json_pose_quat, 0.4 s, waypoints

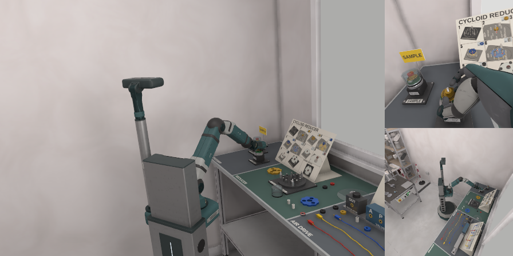R 807 -14 91, 59 50 -63, 65 -76 0, 21, tips 17 22 107, 17 72 107, 6 44 74. Base. Camera -1178 -960 906, 77 57 -28, 57 -82 -11
{"arm": {"position": [0.807, -0.014, 0.091], "rotation": [0.148, -0.848, -0.310, -0.403], "gripper": 0.021, "thumb": [0.017, 0.022, 0.107], "index": [0.017, 0.072, 0.107], "middle": [0.006, 0.044, 0.074]}, "base": [0.000, 0.000, 0.000]}

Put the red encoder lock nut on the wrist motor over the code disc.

{"arm": {"position": [0.800, -0.026, 0.118], "rotation": [0.144, -0.851, -0.302, -0.405], "thumb": [0.017, 0.022, 0.106]}}
